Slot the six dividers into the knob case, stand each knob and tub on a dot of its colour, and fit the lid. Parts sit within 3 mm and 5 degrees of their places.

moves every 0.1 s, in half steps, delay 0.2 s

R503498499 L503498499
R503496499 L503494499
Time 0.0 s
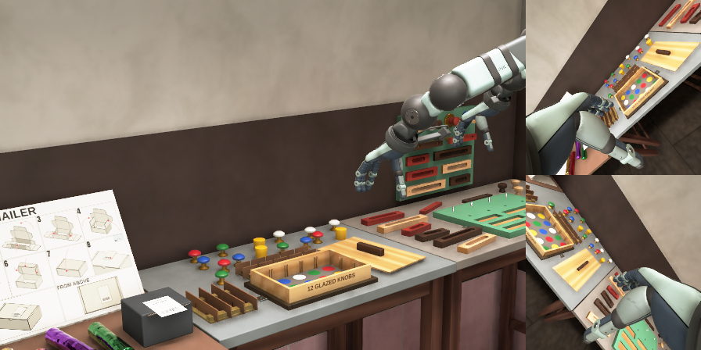C512 R630576682500600500434500575081t513490603i518589604m503590605r489590602e712515670 L562585607501600500566500425080t513510603i518411604m503411605r489410602e637511594

R503486499e497488501 L503486499e497488501
R503472499e497472501 L503472499e496472503
R503460499e497462501 L503460499e497462501
R503452499e499458497 L503452499e501458498
R503448499e499458497 L503448499e501458498
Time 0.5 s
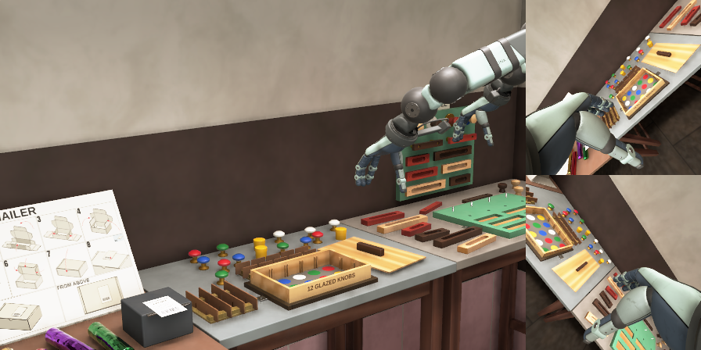C512 R630571682500600500434500575081t513490603i518589604m503590605r489590602e712509670 L562580607501600500566500425080t513510603i518411604m503411605r489410602e637506594

R503454499e498460499 L501454498e499460502
R503460499e497462501 L501460498e497462501
R503460499e497462501 L503460499e497462501
R501458498e497460501 L503458499e499460502
R503458499e497460501 L503458499e497460501
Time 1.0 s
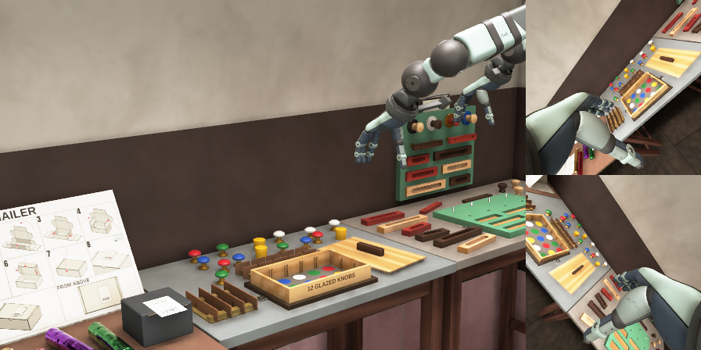C512 R630558682500600500434500575081t513490603i518589604m503590605r489590602e712498669 L562567607501600500566500425080t513510603i518411604m503411605r489410602e638494594

R503460499e499460502 L503460499e497460501
R503460499e499460502 L503458499e497460501
R503460499e497460501 L503458499e497460501
R503460499e497460501 L501460498e497460501
R503460499e497460501 L503460499e497460501
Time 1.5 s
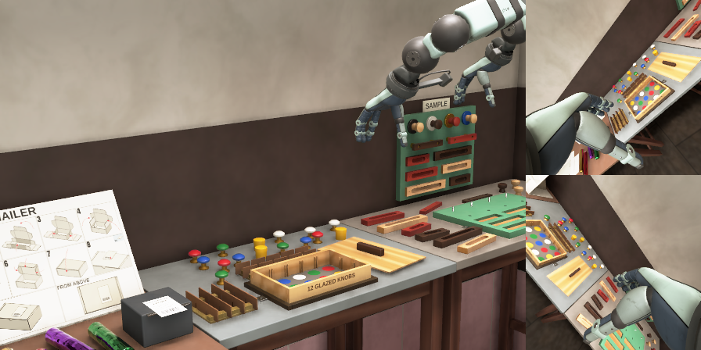C512 R630546682500600500434500575081t513490603i518589604m503590605r489590602e712486669 L562555607501600500566500425080t513510603i518411604m503411605r489410602e638483594

R504464497e496462503 L503464499e496460505
R504476497e495468506 L503474499e493466506
R503488499
hold
hold
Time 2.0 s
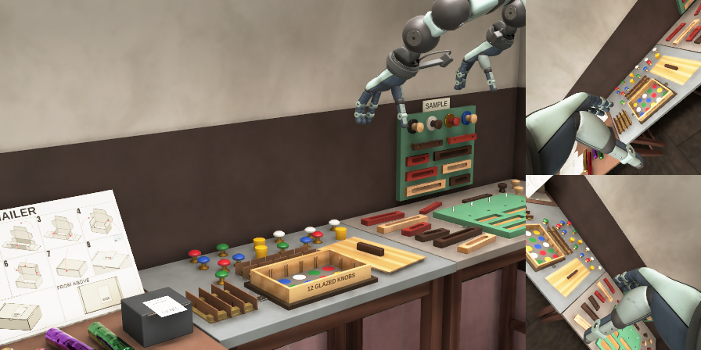C512 R630539682500600500434500575081t513490603i518589604m503590605r489590602e712477670 L562548607501600500566500425080t513510603i518411604m503411605r489410602e637474594

hold
L504496497
hold
B502503499
B507510498
R498500499 B513518497
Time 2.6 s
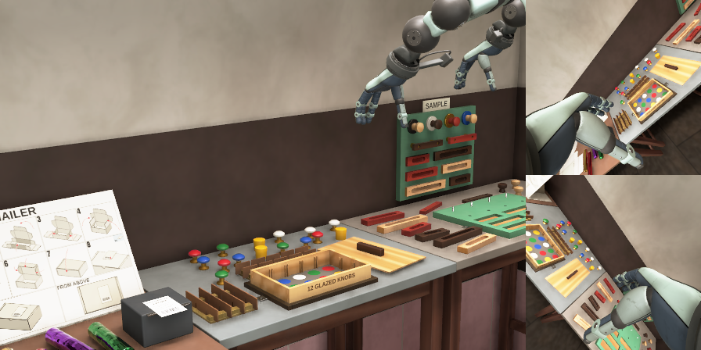C512 R630539682500600500434500575081t513490603i518589604m503590605r489590602e711478670 L562548607501600500566500425080t513510603i518411604m503411605r489410602e636474594

B519525497
B524531496
B528538494
B532543493
B535547493
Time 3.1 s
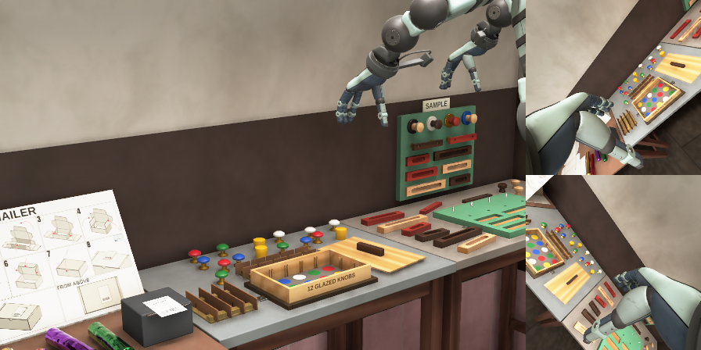C512 R615539682500600500435500576081t513490603i518589604m503590605r489590602e694478669 L547548608501600500565500424080t513510603i518411604m503411605r489410602e618474594

B537550492
B539552492
B540553492
B541554492
B540553491
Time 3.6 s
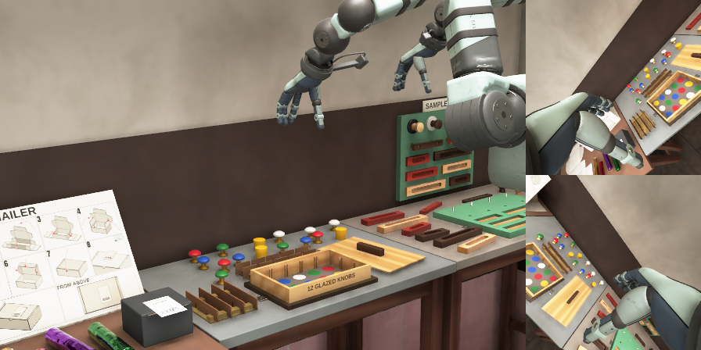C512 R584539682500600500437500578081t513490603i518589604m503590605r489590602e662478666 L514548610501600500562500422080t513510603i518411604m503411605r489410602e583474594

B539552491
B536549492
B533545493
B530539494
B526534495
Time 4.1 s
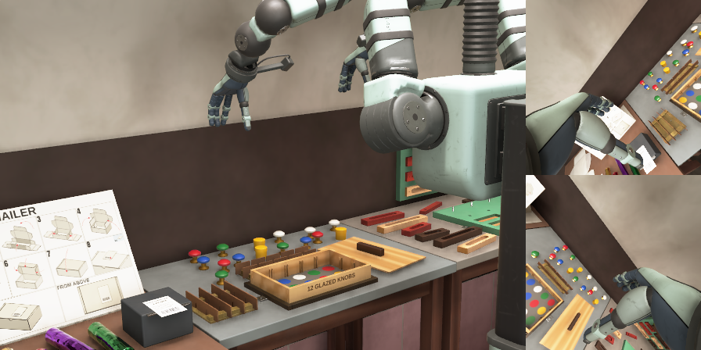C512 R551539683500600500440500580081t513490603i518589604m503590605r489590602e630478665 L478549613501600500560500420080t513510603i518411604m503411605r489410602e549474595

B521528496
B515521497
B510514498
B505507499
hold
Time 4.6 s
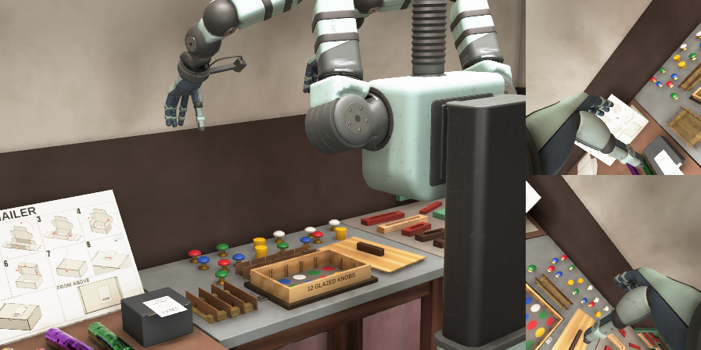C512 R532539684500600500441500581081t513490603i518589604m503590605r489590602e614478665 L458549616501600500559500419080t513510603i518411604m503411605r489410602e532474596

hold
hold
hold
hold
hold
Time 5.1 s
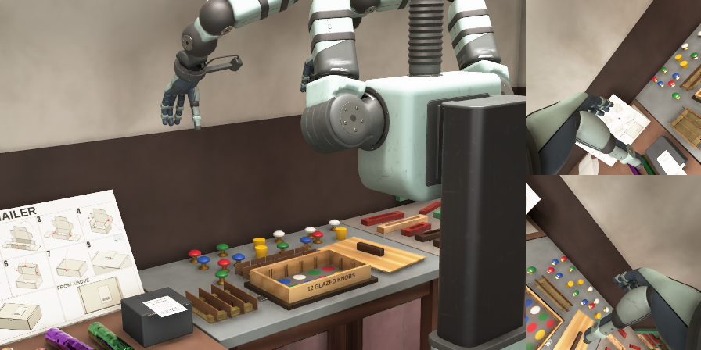C512 R533539684500600500441500581081t513490603i518589604m503590605r489590602e613478665 L459548616500600500558500419080t513510603i518411604m503411605r489410602e531474596

hold
hold
hold
hold
hold
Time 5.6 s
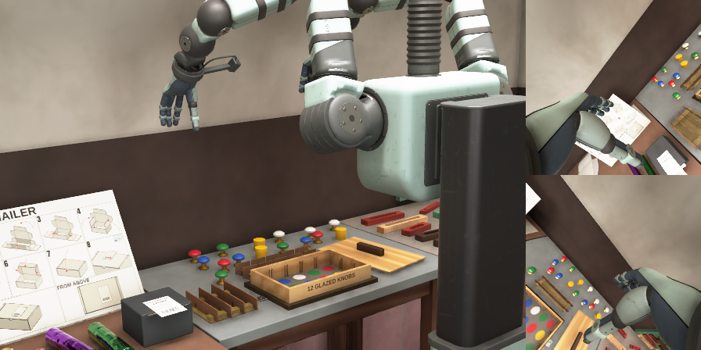C512 R532539684500600500441500581081t513490603i518589604m503590605r489590602e613478665 L458548616501600500559500419080t513510603i518411604m503411605r489410602e531474596

Li501500500r500511501
Lm501500500r500539494
Li502500500m502500500r501552474
Lr502542458
Lr502520460
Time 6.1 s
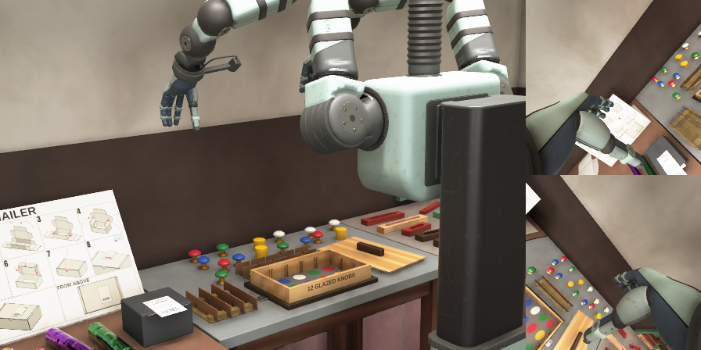C512 R532539684500600500441500581081t513490603i518589604m503590605r489590602e613478665 L458548616501600500559500419080t513510603i519411604m504411605r490446596e531474596

hold
hold
Lr500500497
hold
Ri501500500r500489501
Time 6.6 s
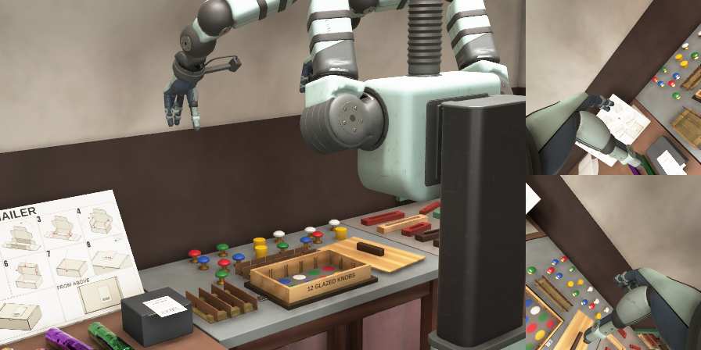C512 R532539684500600500441500581081t513490603i518589604m503590605r489590602e613478665 L458548616501600500559500419080t513511603i520411604m505411605r492466556e531474596

Rm501500500r500467495
Ri502500500m502500500r501448473
Rr502456458
Rr502477459
hold
Rr500500492
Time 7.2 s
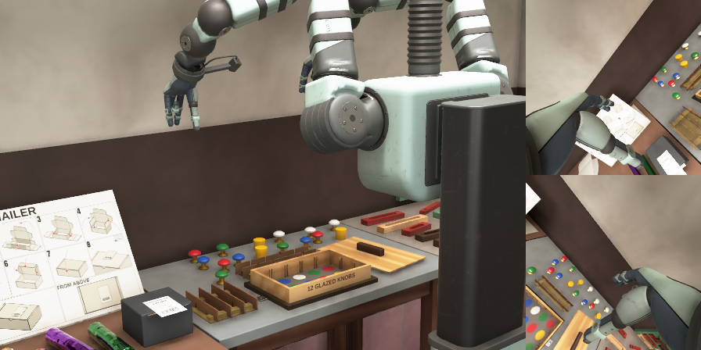C512 R532539684500600500441500581081t513490603i520589604m505590605r491534565e613478665 L458548616501600500559500419080t513511603i520411604m505411605r492466556e531474596

R503500499t500501500i500497501m500499500r500500498 L503500499t500499500i500503501m500501500
R497518501t500504501i500493501m500496500r500500499 L505516503500504500500t500496501i500507501m500504500
R489542504t500507501i500490501m500492500 L510540507500508500500t500493501i500510501m500508500
R479570508t500509501i500489500m500490500 L514568513500516500500t500491501i500511500m500510500
R472592509t500511501i500490500m500489500 L517590517500524500500t500489501i500510500m500511500
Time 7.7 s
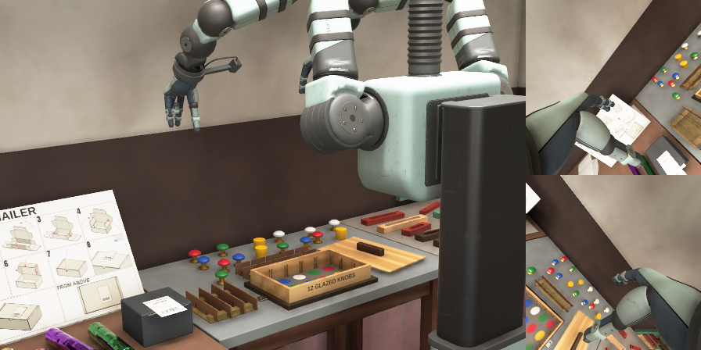C512 R531542685500600500441500581081t513492604i520584605m505587605r492534556e610479667 L459551616501600500557500418080t513508604i520416605m505413605r492466556e529475597

R469602510t500511500i500490500m500489500 L519600520500532500500t500489500i500510500m500511500
R471604511t500511500i500489500m500489500 L522602519500536500500t500489500i500511500m500511500
R473604510t500510500i500489500m500489500 L523602517500538500500t500490500i500511500m500511500
R474604508t500511500i500489500m500489500e437556530 L523600517500540500500t500489500i500511500m500511500e407554525
R476604509t500511500i500489500m500488500e438564528 L522600519502542501500t500489500i500511500m500512500e409566528
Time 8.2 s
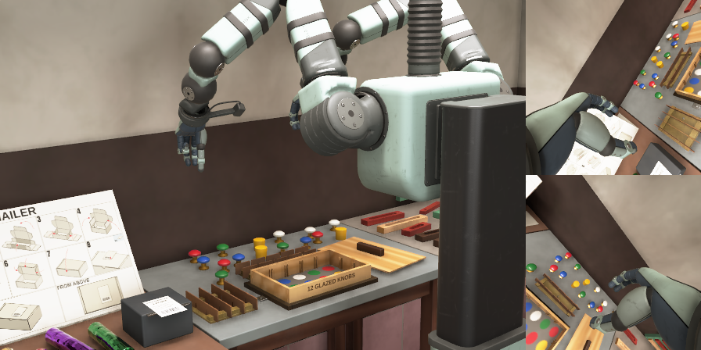C512 R522571688500600499441501581046t513509605i520566606m505569605r492534556e595489674 L464580622501600499529499404046t513491605i520434606m505431605r492466556e509482603

R475604510t500510500i500494500m500488500e441566523 L523602522502542501500t500490500i500506500m500512500
R477604511t500510500i500494500m500492500e443570518 L523602522500540500500t500490500i500506500m500505500
R478606510t500504500i500496500m500495500e447574515 L524600520500538500500t500496500i500504500m500505500
R481606509t500505500m500497500e450578512 L524598520502534501500t500495500m500504500
R481604507t500502499i500498499m500498499e454582509 L524596520502528501500t500498499i500502499m500502499
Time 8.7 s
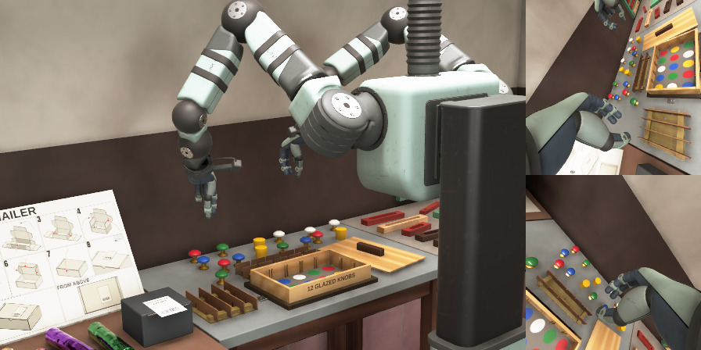C512 R515598691500600499442501581020t513522605i520555606m505555605r492534556e579507680 L468606627501600499494499400021t513478605i520445606m505444605r492466556e488502610

R483606508t501513496i499493498m500493497r500500498 L521580516500522500500t501486496i499507498m500507497r500500498
R486606507t500502500i500499500m500499500r500501500 L516560512500514500500t500498500i500501500m500501500r501500500
R489604504t500507498i500497499m500498499r500500499 L510534507500506500500t500493498i500503499m500503499r500500499
R492602503t499496502i501504501m500503502r500500501 L505510503500502500500t499505502i501496501m500497502r500500501
R496588500i500502501m500502501 Lt500503501i500498501m500498501
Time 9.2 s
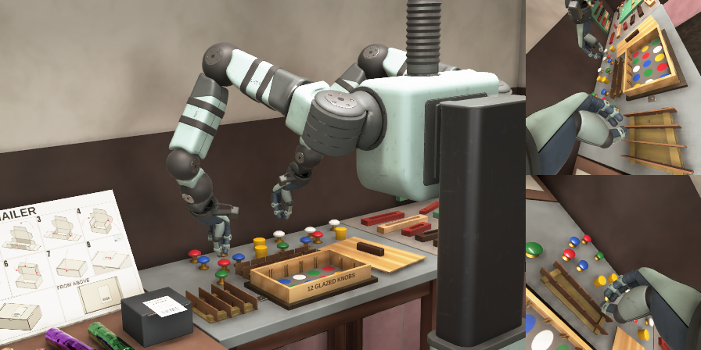C512 R510628693500600499442501581007t513530603i519550605m505550604r492534555e568530681 L473628631501600499473500404007t513470603i519450605m505450604r492466555e481520615

R500564500
R503536499i500501500 Li500499500
Lt500501500
hold
R502498501
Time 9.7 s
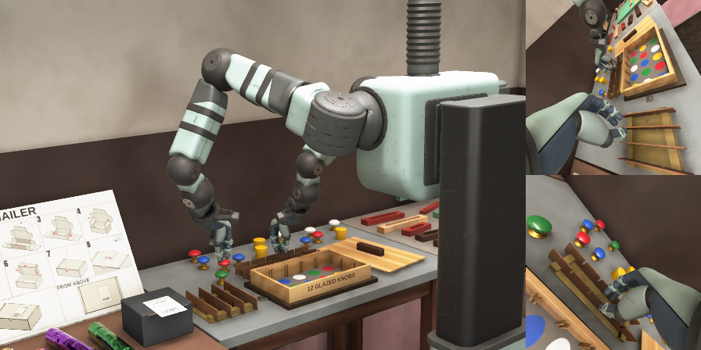C512 R509647693500600499442501581013t512526605i520552605m505552605r492534555e565543679 L473629631501600499473500404012t513473604i520448605m505448605r492466555e481520615

hold
R503498499
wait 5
R504498500 L505496498
hold
hold
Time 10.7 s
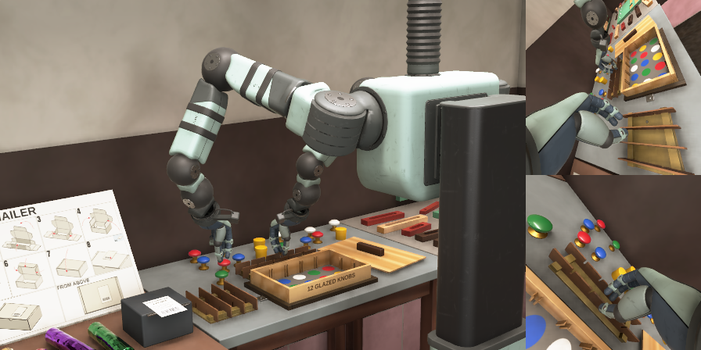C512 R508646694500600499442500581013t512526605i520552605m505552605r492534555e565543679 L473628631501600499473500404013t513474604i520448605m505448605r492466555e481520615

R501514503500498500500
R500530504
R500534504
R499530506
R501518503
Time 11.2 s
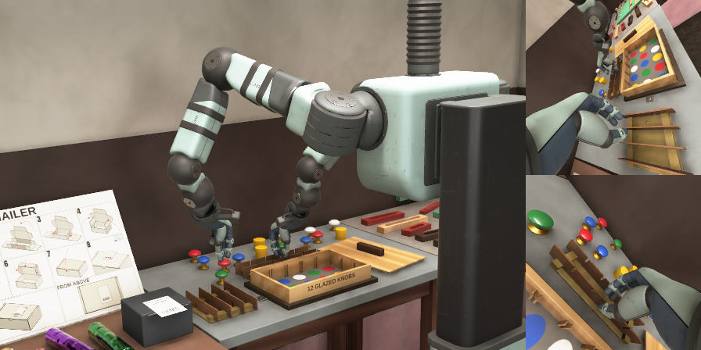C512 R508652695500600499441501581013t512526605i520552605m505552605r492534555e565547678 L473628631501600499473500404013t513474604i520448605m505448605r492466555e481519615

hold
hold
hold
Rt500505500i500497500m500496500
R502498501t500507500i500495500m500495500
Rm500495500
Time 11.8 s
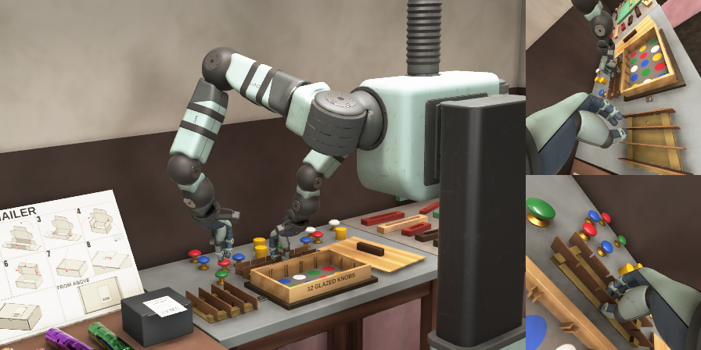C512 R508654695500600499441500581012t512527605i520552605m505552605r492534555e564550678 L473628631501600499473500404013t513474604i520448605m505448605r492466555e481519615

Rt500507500i500495500m500495500
Ri500495500m500495500
Rt500502499i500495500m500499500
Rt501505498i500499499m500498499
Rt501511496i499498498m500497497r500500498
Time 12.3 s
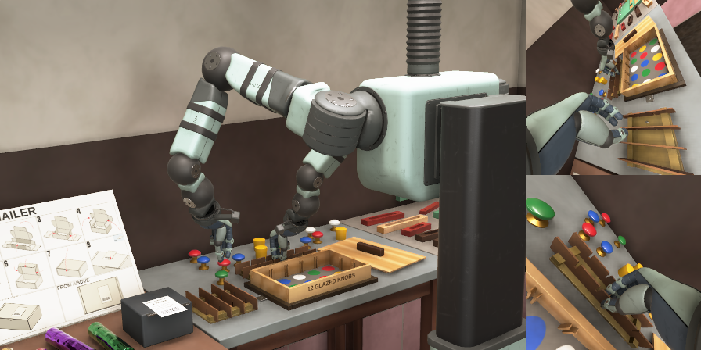C512 R508654695500600500441500581000t512533606i520546606m505546606r492534555e564550678 L473628631501600499473500404013t513474604i520448605m505448605r492466555e481519615

R503496499m500496498
R503486499t501509497i499497499r500500497
R503470499
R505452498i499496499r500500498
R517440483
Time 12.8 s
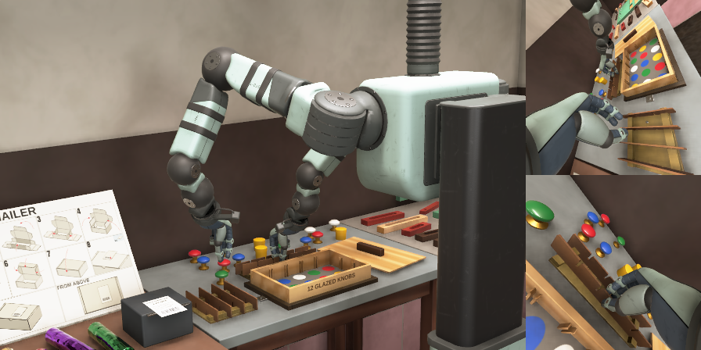C512 R508651695500600499441500581000t513535605i520547605m506546606r492534553e565547678 L473628631501600499473499404013t513474604i520448605m505448605r492466555e481519615

R536436457501500498500r500500498e509442509
R553450434502502496500e505456503
R561476421504500497500
R557498425504500497500r500501499
R544512443
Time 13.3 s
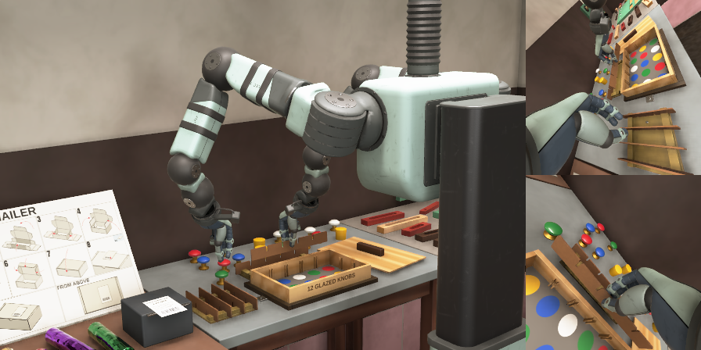C512 R518638682501600501441500581000t513535605i520547605m506546606r492534550e566534679 L473628631501600499473500404013t513474604i520448605m505448605r492466555e481519615

R527514466
hold
R505500498
hold
hold
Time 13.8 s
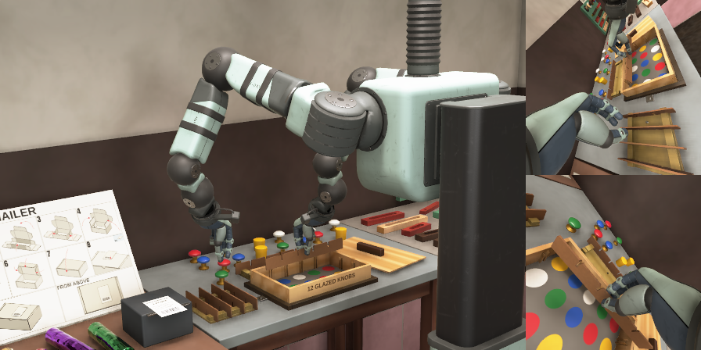C512 R524640674502600502441500581000t513535605i520547605m506546606r492535550e563536676 L473628631501600499473499404013t513474604i520448605m505448605r492466555e481519615

hold
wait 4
R503508499504496502500e499514502
R502516496509494504500e496530500
R502516496e499530502
R503512499e503522508
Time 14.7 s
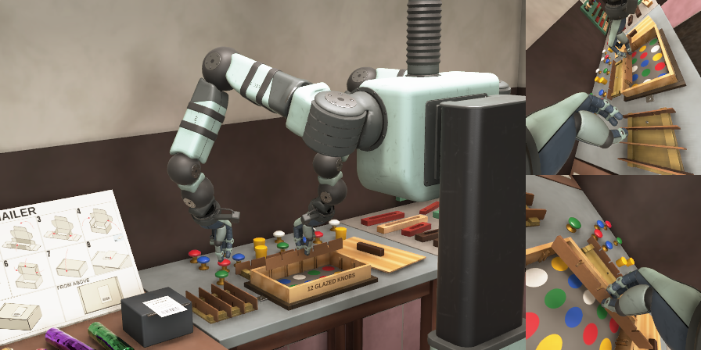C512 R524642674502600504440498580000t513535605i520547605m506546606r492535550e563539676 L473628631501600499473500404013t513474604i520448605m505448605r492466555e481519615

R501508498e502514505
R499504497e500508500
R501504498498500504500
R504504500497500507500
Rt500507498m499495498r500501499
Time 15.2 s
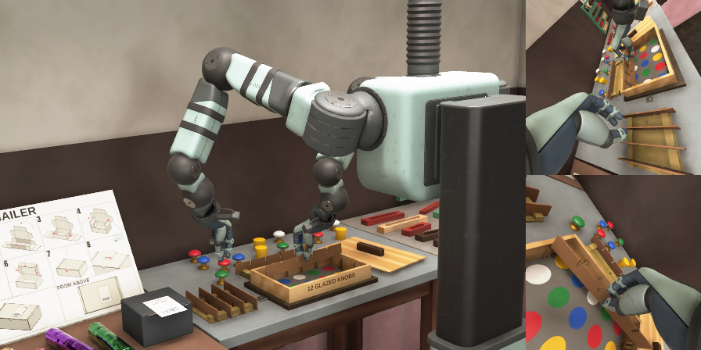C512 R523645673500600505439496579000t513535605i520547605m506546606r492535550e563543677 L473628631501600499473500404013t513474604i520448605m505448605r492466555e481519615

hold
hold
hold
hold
R503500499
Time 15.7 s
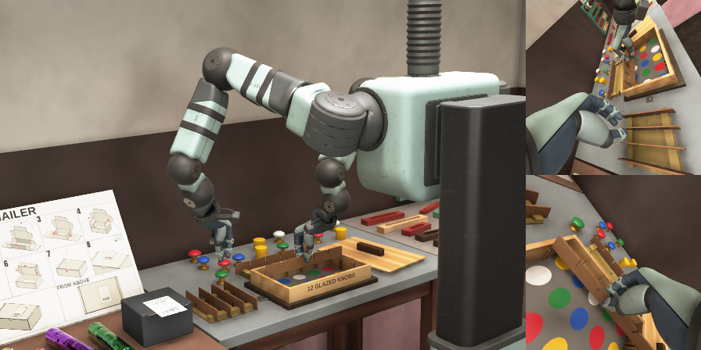C512 R523645673498600504440495580000t512534605i520546605m505546606r492536549e564543678 L473628631501600499473500404013t513474604i520448605m505448605r492466555e481519615

hold
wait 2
R503498499498498499500
R503498499497496501500
hold
hold
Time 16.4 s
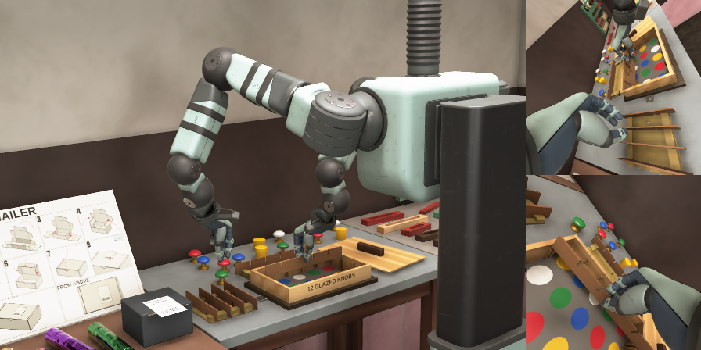C512 R523645673498600503438496579000t512534605i520546605m505546606r492536549e565543679 L473628631501600499473500404013t513474604i520448605m505448605r492466555e481519615

hold
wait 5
R501500498501500498500
R501504498
R503508499
R503510499
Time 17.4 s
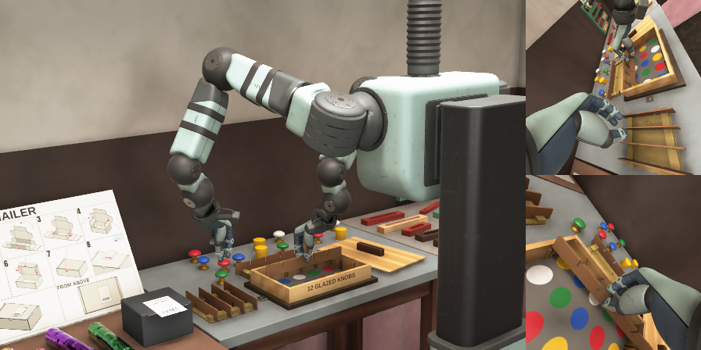C512 R523646673498600503438496579000t512534605i520546605m505546606r492536549e564543678 L473628631501600499473500404013t513474604i520448605m505448605r492466555e481519615

R503510499
hold
hold
R503500499
hold
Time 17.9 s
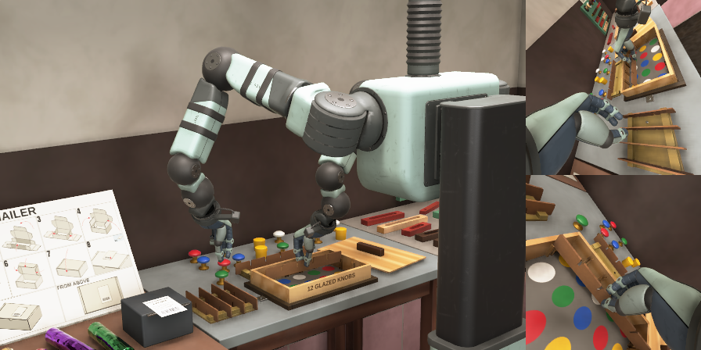C512 R523648673498600503438496579000t512534605i520546605m505546606r492536549e564544678 L473628631501600499473500404013t513474604i520448605m505448605r492466555e481519615

hold
R503498499
hold
hold
R503510499503500499500
R503522499504500497500
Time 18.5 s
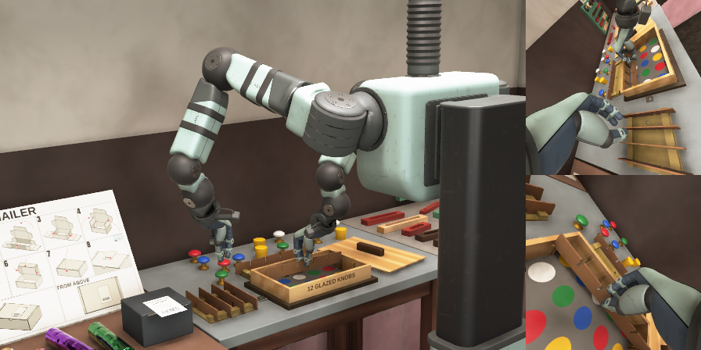C512 R523648673498600503438496578000t512534605i520546605m505546606r492536549e564545678 L473628631501600499473500404013t513474604i520448605m505448605r492466555e481519615

R501524498
R503520499501500498500
R503516499
R503512499
hold
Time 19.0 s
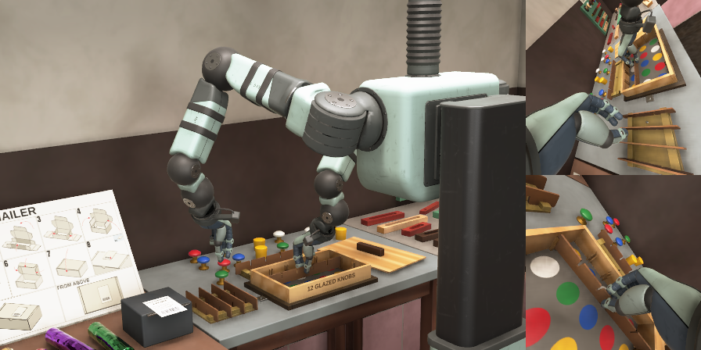C512 R523653673500600505438496578000t512534605i520546605m505546606r492536549e563550676 L473628631501600499473500404013t513474604i520448605m505448605r492466555e481519615

hold
R503504499t500511496i499495498m500494497
R503508499t502523490i498489495m499489493r500499501
R504510497t505534481i496484492m499484490e505516503
R503514499t506537477i496482491m499482489r500500499e508520506
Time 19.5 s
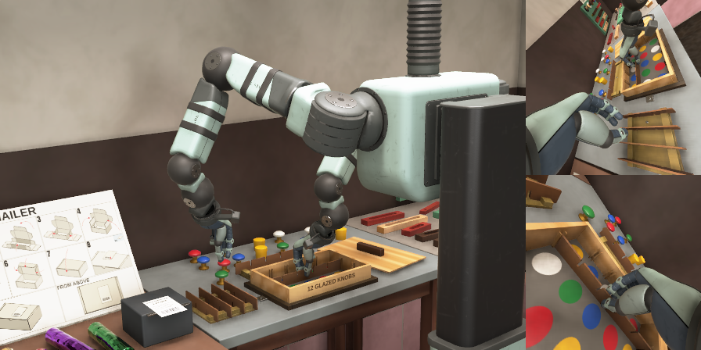C512 R523655673500600505438496578000t512534605i520546605m505545605r492536549e563550676 L473628631501600499473500404013t513474604i520448605m505448605r492466555e481519615

Ri495483491e507514508
Rt506538476i494484492m499484490
R505508498r500501499
R505504498e506510505
hold
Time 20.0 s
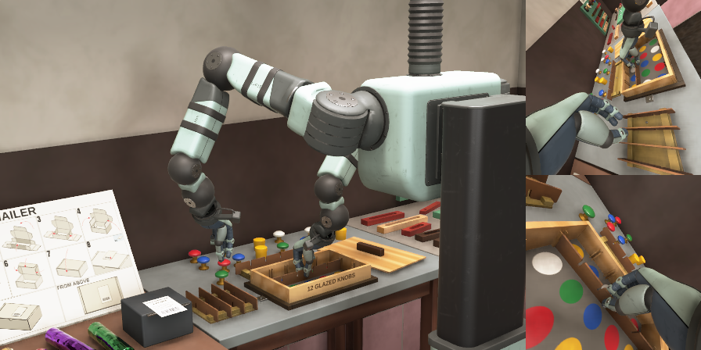C512 R523655673500600505438496578000t512536605i519545605m505544605r492535548e564552677 L474628631501600499473500404013t513474604i520448605m505448605r492466555e481520616

R504504500i497482491m498482489r500500499
hold
hold
R503494499
R504484500
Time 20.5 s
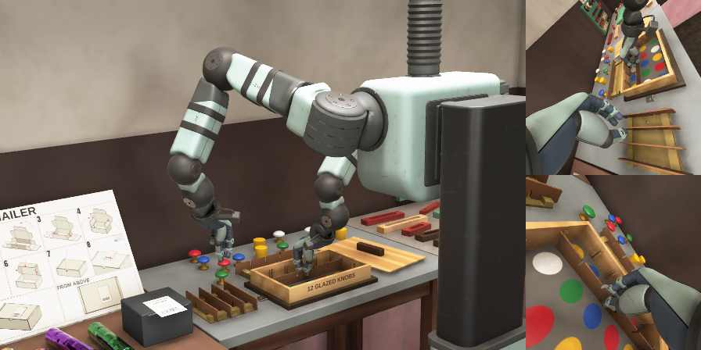C512 R523655673500600505438496578000t512536604i519545605m505545605r492536547e565553678 L473628631501600499473500404013t513474604i520448605m505448605r492466555e481520615

R504478500
R503476499
R503474499
R503476499
R503476499t506536477i496482491m499482488
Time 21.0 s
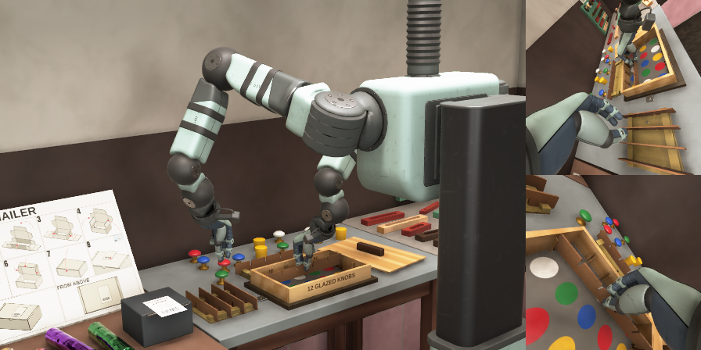C512 R523650673500600505438496578000t512536604i519546605m505545605r492536547e565548679 L473628631501600499473500404013t513474604i520448605m505448605r492466555e481519615

R503478499
R502486501
R503494499
Rt505536477i495484492
hold
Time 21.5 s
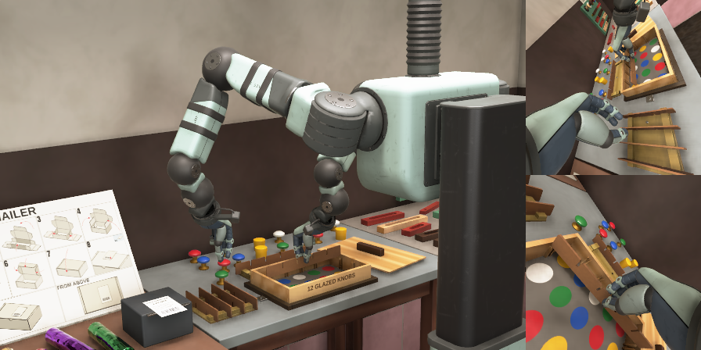C512 R523646673500600505438496578000t512536605i521545605m505545605r492536547e565545680 L473628631501600499473500404013t513474604i520448605m505448605r492466555e481519615

hold
hold
hold
R503498499501502503500
R503498499500506504500
